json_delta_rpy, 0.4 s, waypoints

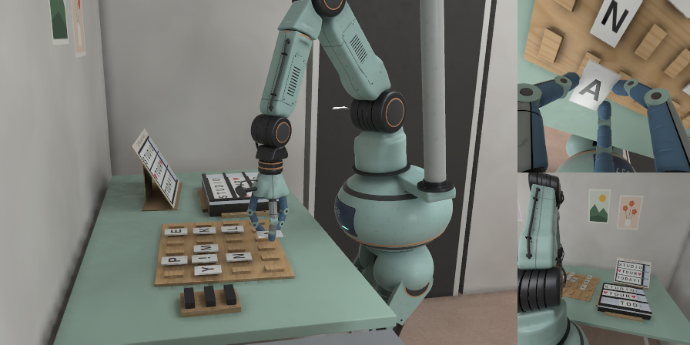R 334 170 74, 1 0 -100, -7 -100 0, 38, tips 0 -41 146, 17 11 147, -17 11 147. Base. Camera 612 1329 541, -20 -94 -26, -98 21 0

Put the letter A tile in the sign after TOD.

{"arm": {"position": {"x": -12.5, "y": -86.0, "z": 26.8}, "rotation": {"roll": 0.9, "pitch": 0.0, "yaw": 0.0}, "grip": 0.17, "thumb": {"thumb_x": 0.0, "thumb_y": 7.1, "thumb_z": -1.5}, "index": {"index_x": 0.9, "index_y": -3.8, "index_z": -0.6}, "middle": {"middle_x": -0.5, "middle_y": -4.1, "middle_z": -0.5}}, "base": {"forward": -0.1, "left": 0.1, "turn_left": 0.0}}
